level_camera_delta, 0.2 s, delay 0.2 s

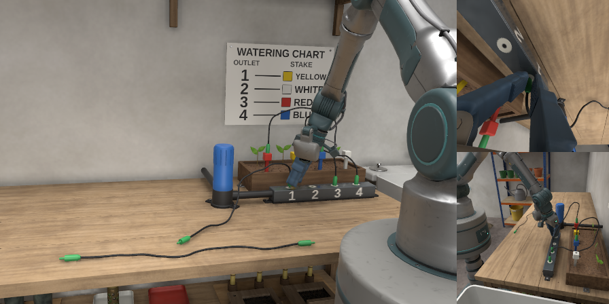R 203 338 1145, -32 94 12, -49 -6 -87, 11. Base. Camera 405, 1 22 98, 100 -3 0

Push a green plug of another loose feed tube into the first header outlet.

R500511499500500500489 B500500500
